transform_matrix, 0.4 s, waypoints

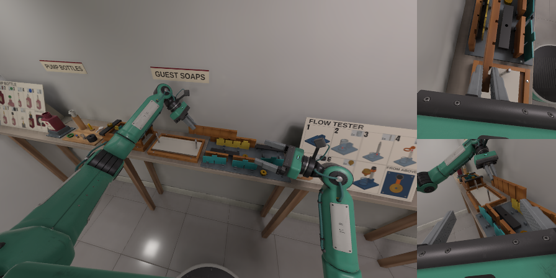R 517 -168 980, 48 87 -7, 87 -49 -2, 110. L 717 129 939, -9 -64 -77, -99 14 0, 14. Base. Camera 140 7 1350, 76 6 -65, 8 -100 0
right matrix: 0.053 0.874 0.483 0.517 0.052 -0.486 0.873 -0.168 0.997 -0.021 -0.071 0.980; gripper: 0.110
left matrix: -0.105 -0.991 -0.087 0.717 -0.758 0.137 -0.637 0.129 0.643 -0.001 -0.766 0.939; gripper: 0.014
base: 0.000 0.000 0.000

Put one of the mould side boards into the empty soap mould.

right matrix: 0.052 0.874 0.484 0.517 0.052 -0.486 0.872 -0.167 0.997 -0.021 -0.071 0.980
left matrix: -0.105 -0.991 -0.088 0.743 -0.753 0.137 -0.644 0.268 0.650 -0.001 -0.760 0.921; gripper: 0.000
